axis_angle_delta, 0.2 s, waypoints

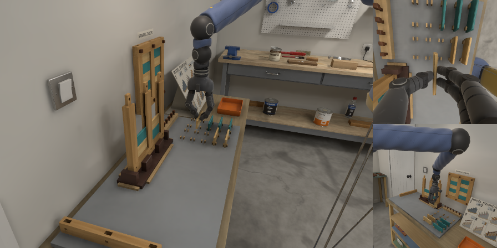R 697 -324 169, -3 0 -100, -100 0 3, 4, tips 0 -13 176, 15 12 178, -15 13 178. Base. Camera 493 643 637, 23 -85 -46, -96 -28 4

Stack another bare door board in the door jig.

position: 1.6 4.0 3.9; rotation: -0.01 1.00 0.06 0.2; gripper: 0.0; thumb: 0.0 0.7 -0.3; index: 0.0 -0.6 -0.2; middle: 0.0 -0.5 -0.2
base: 0.0 0.0 0.0
